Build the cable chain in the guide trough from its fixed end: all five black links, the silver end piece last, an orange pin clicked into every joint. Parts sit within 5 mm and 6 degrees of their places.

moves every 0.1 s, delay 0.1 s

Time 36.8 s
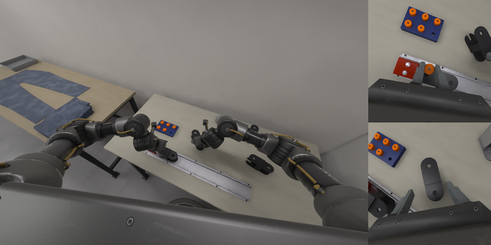C553 R524669344484587546594500533082e597611297 L468666335515588546595500469025e398603314

L494509485e498493504
L497507495e497496501
L499504499e498498501
Le498499500
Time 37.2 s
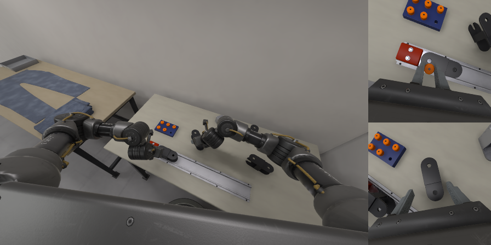C553 R524669344484587546594500533082e597611297 L465669328514588545595500469025e397598317

hold
hold
hold
hold
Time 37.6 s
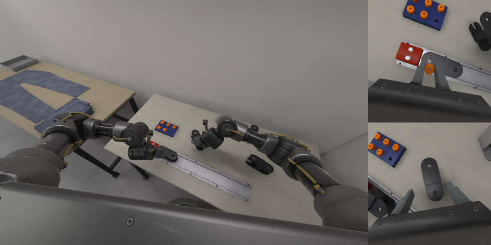C553 R524669344484587546594500533082e597611297 L465669328514588545595500469025e397598317

L502501506e500498502
L504502511e499495503
L505502514
L505501512
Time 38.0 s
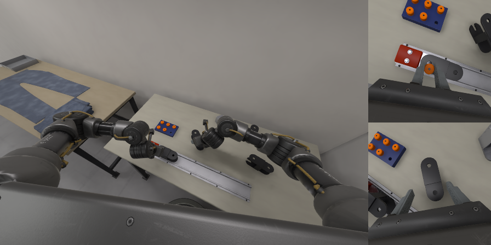C553 R524669344484587546594500533082e597611297 L466670330514588545595500469025e397597318

L503502507
L501504502
L499506500
L500507500
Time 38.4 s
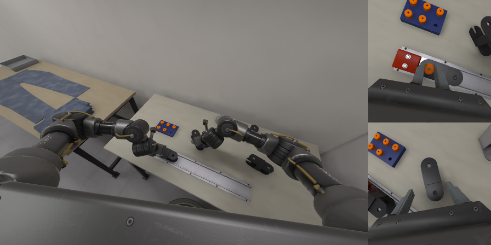C553 R524669344484587546594500533082e597611297 L466671333514588545595500469025e396597317

L500508500
L500510500
L500511500
L500512500
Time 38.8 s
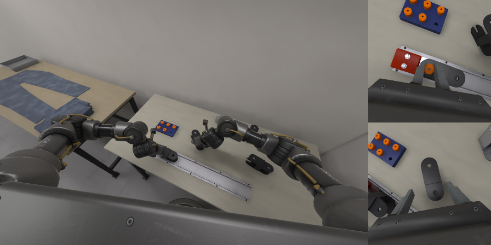C553 R524669345484587546594500533082e597611298 L466673333514588545595500469025e395599316

hold
hold
hold
R502500503 L500504500
R504500505500499500500 L500501500
